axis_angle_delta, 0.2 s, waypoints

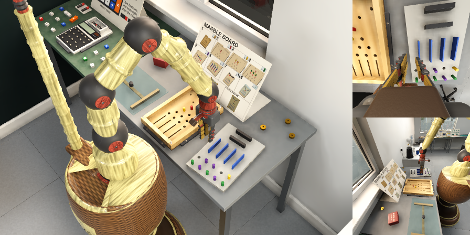R 405 -123 83, 1 2 -100, 0 -100 -2, 25. Camera -386 -840 1499, 42 48 -77, 71 -70 -5

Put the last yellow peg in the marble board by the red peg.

position: -2.1 -6.1 -0.1; rotation: -0.70 0.30 0.64 1.6
